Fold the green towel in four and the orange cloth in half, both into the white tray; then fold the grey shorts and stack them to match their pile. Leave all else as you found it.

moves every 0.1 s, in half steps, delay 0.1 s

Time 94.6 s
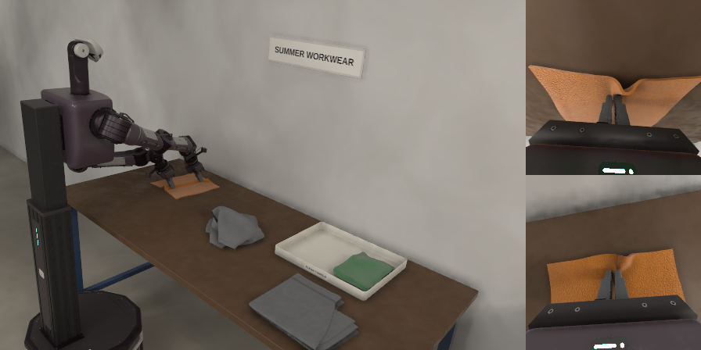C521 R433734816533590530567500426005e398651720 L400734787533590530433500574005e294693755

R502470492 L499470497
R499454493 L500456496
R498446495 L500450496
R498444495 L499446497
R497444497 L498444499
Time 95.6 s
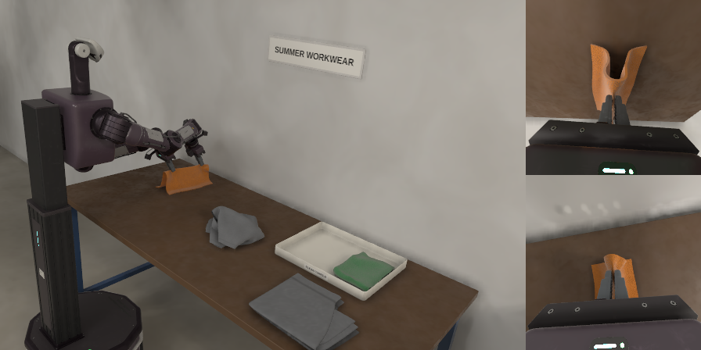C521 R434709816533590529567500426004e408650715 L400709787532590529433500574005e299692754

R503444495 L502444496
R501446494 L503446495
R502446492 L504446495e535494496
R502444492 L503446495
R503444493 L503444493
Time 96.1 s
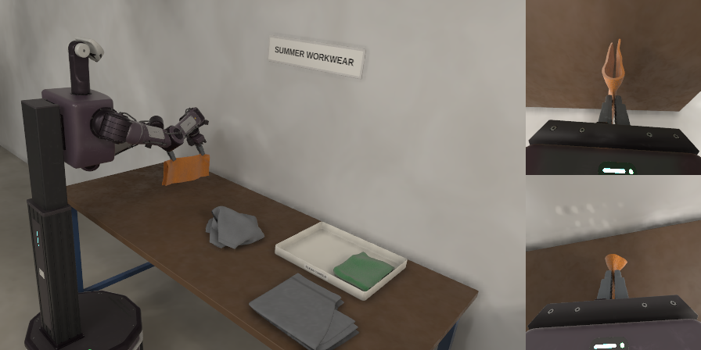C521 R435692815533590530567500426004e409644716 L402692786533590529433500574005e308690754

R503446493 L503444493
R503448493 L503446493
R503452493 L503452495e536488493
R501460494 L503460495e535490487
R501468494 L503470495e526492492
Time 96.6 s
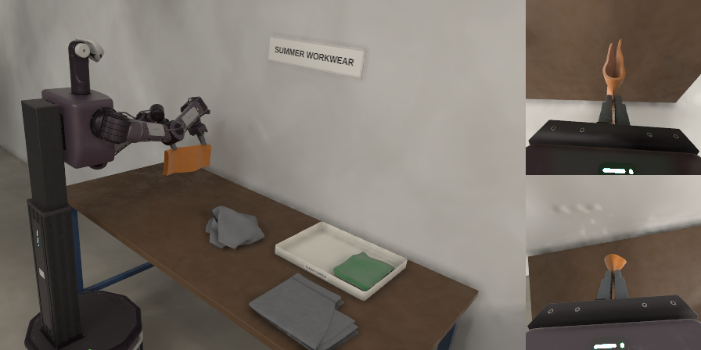C521 R436680814533590529567500426004e409639718 L403680785533590529433500574005e315687754

R501480494 L502482496
hold
L498498499
hold
hold
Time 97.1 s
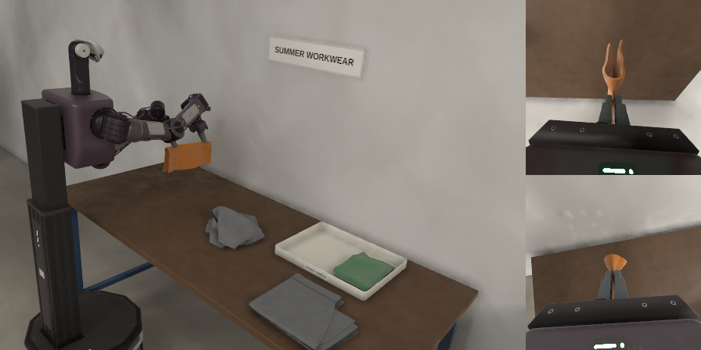C521 R436676813533590529567500426004e409637719 L403677785532590529433500574005e319686753

R497498497
hold
R499498497
hold
hold
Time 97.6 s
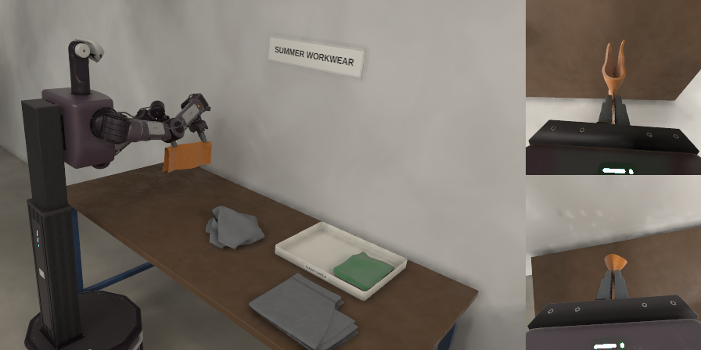C521 R436677814533590529567500426004e409637719 L403677785532590529433500574005e319686753

hold
R497498497
hold
hold
hold
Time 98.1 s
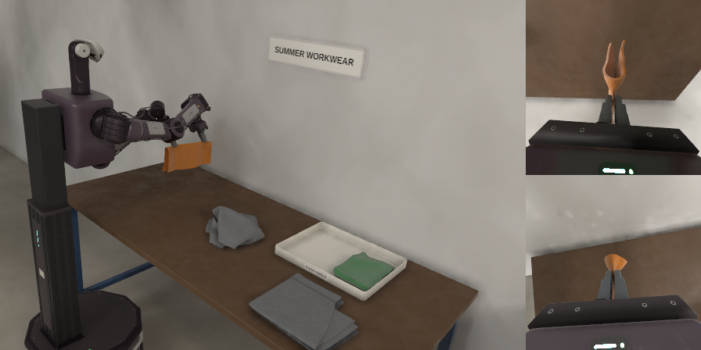C521 R436676814533590529567500426004e409637719 L403677785532590529433500574005e319686753

hold
hold
hold
hold
hold
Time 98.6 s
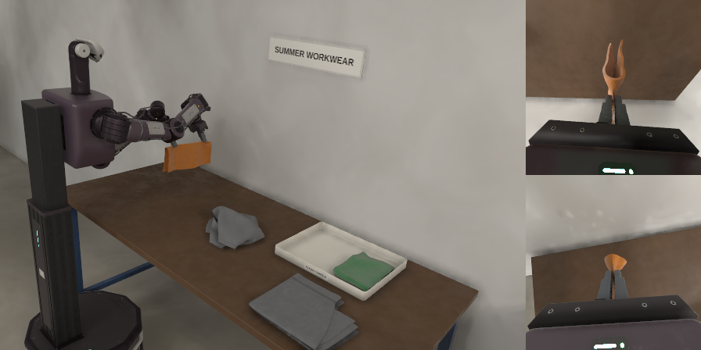C521 R436677814533590529567500426004e409637719 L403677785532590529433500574005e319686753

hold
hold
hold
hold
hold
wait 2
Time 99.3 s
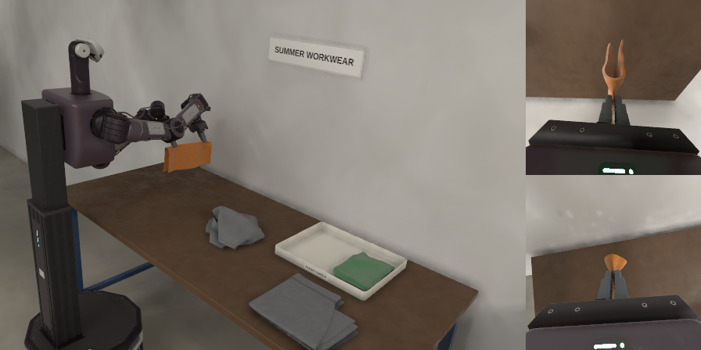C521 R436677814533590529567500426004e409637719 L403677785532590529433500574005e319686753

hold
B500499500
B500496500
B500491500
B500486501
B499481501
B499476501
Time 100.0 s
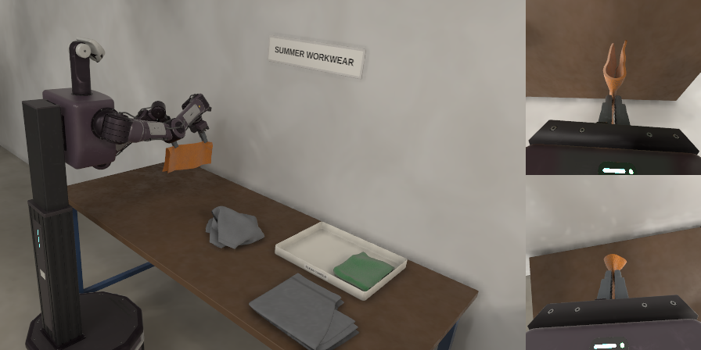C521 R438677812533590529567500426004e412637717 L405677783532590529433500574005e321686751

B499472501
B499467502
B499463502
B499459502
B499455502
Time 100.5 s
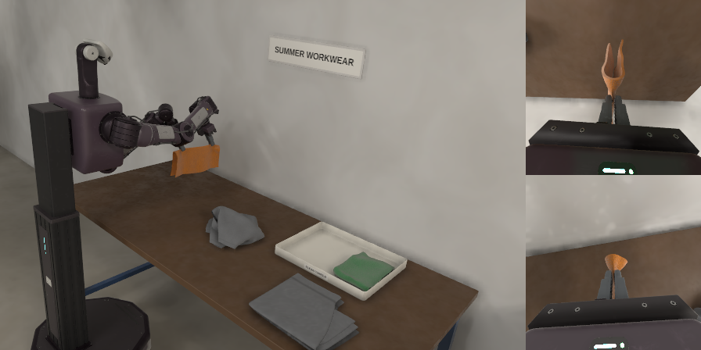C521 R451677799533590529567500426004e426637702 L418677770532590529433500574005e336686736

B499451503
B498447503
R500498496 B498444503
B498442503
B499439503
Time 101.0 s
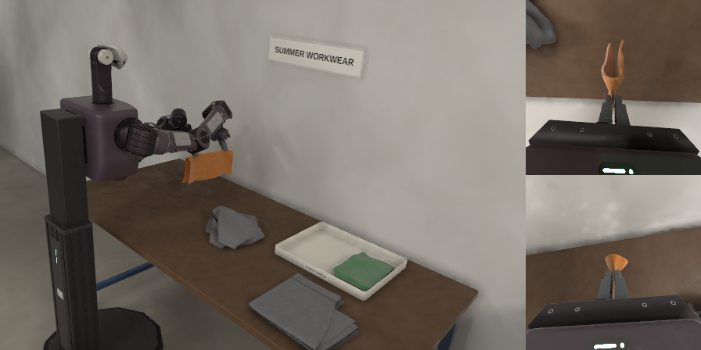C521 R468677782532590530568500427004e442637687 L435677753532590530432500573005e351686720

B499437503
B498435503
B498433504
B498432504
B498431503
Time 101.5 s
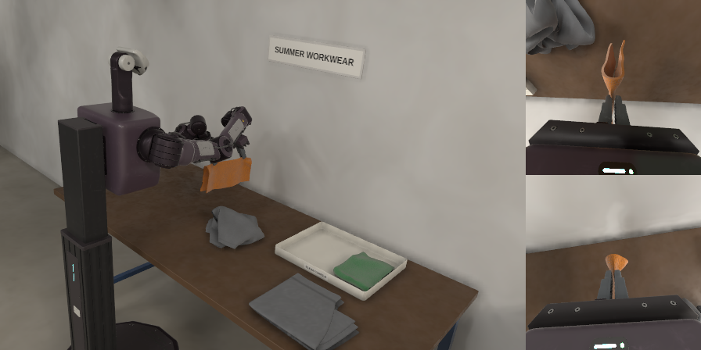C521 R492677759532590530569500428004e468636663 L459677729531590530431500572005e376686695

B498430503
B498430504
B498431504
B498432504
B498433503
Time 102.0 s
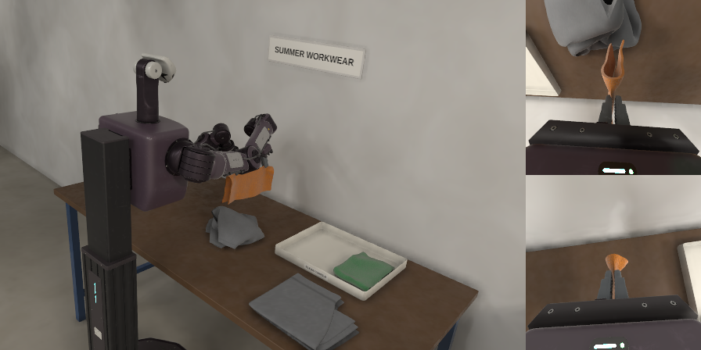C521 R518677734531590531570500429004e495636638 L486677703531590531430500571005e403686669

B498434503
B499435503
B499437504
B498440503
B498442503
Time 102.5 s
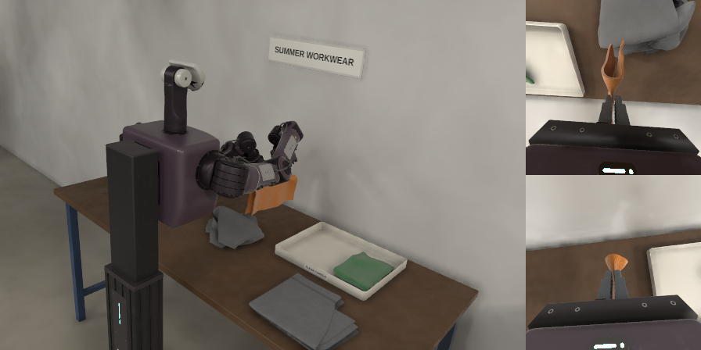C521 R544677711531590531571500430004e522636615 L512677680531590531429500570005e429686644

B499445503
B499449503
B498452502
B498456502
B499460502
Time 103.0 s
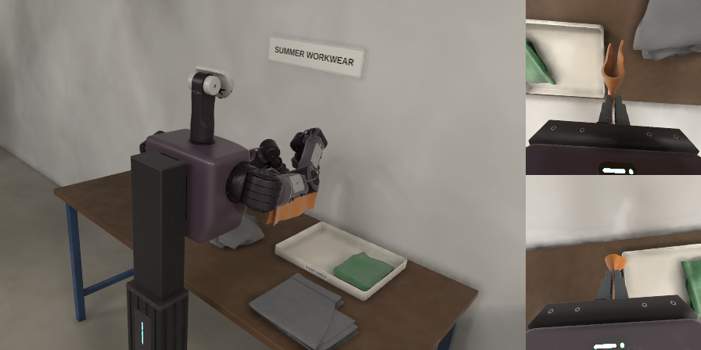C521 R565677692530590531572500430004e543636596 L533677661530590531428500570005e451686624

B499464502
B499468502
B499473502
B500478501
B500483501
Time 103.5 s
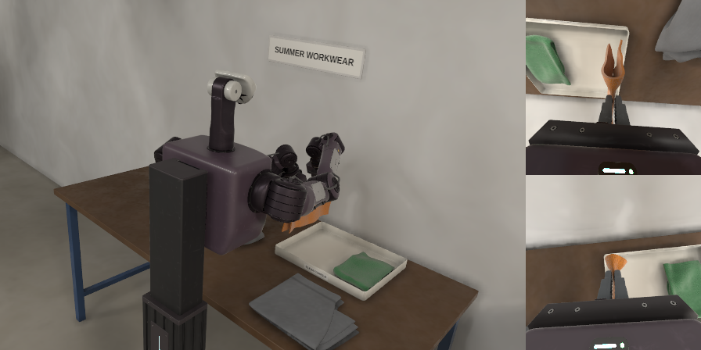C521 R578677680530590532572500431004e558636584 L547677649530590532428500569005e465686611

B500488501
B499493500
hold
hold
hold
